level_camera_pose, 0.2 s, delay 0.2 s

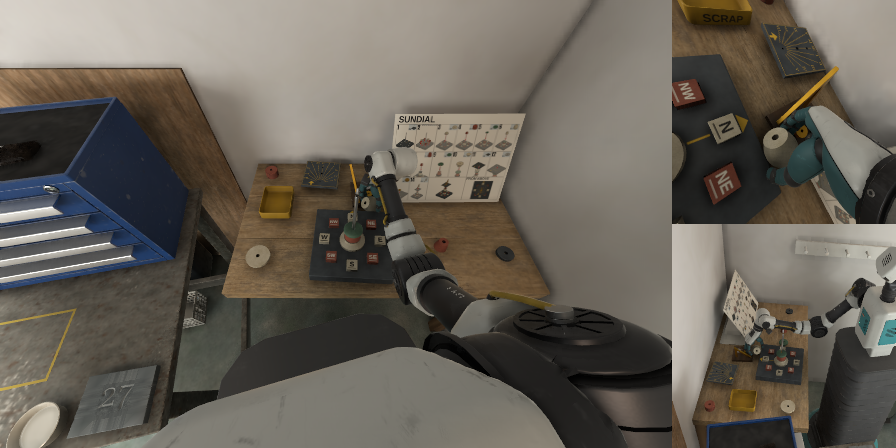R 124 635 526, 8 97 -23, -51 24 83, 62, tips 15 8 125, 23 85 126, 6 86 125, -10 40 66, -21 39 60. Base. Camera 679, 0 82 57, 100 0 0
R531659381508597477449524583062t500500500i500500500m500500500r500500500l500500500 B500500500

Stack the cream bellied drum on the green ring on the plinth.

R531659381508597476449524583050t500508500i501497500m501494500l500499500
